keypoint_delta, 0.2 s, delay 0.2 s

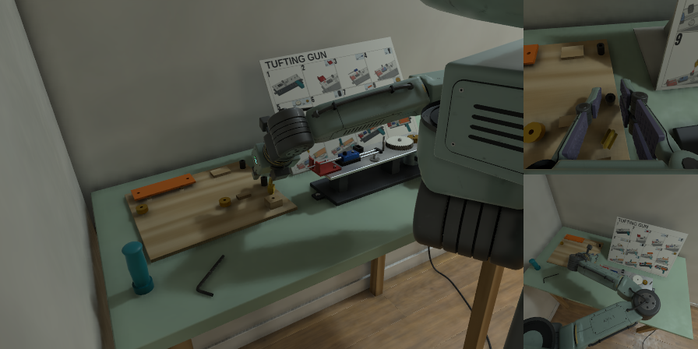R -29 411 804, -24 66 71, 95 0 32, 28. Base. Camera 457, -4 46 89, 100 9 0

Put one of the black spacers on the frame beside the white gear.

R500507499 B500500500
